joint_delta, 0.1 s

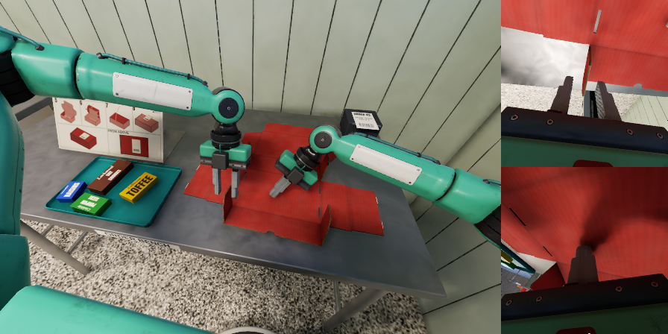R joints 75 27 -81 95 105 -71 71, 530 29 17, -27 52 -81, -20 -85 -48, 0. L joints 114 37 -117 112 124 -79 61, 452 148 89, -35 -3 -94, -3 -100 5, 33. Torso joints 485. Base. Head 12 44. Camera 133 17 500, 70 15 -70, 21 -98 0

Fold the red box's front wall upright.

R498498495499492503501500 L538485518548458506448505 T499 B500500500 E500500
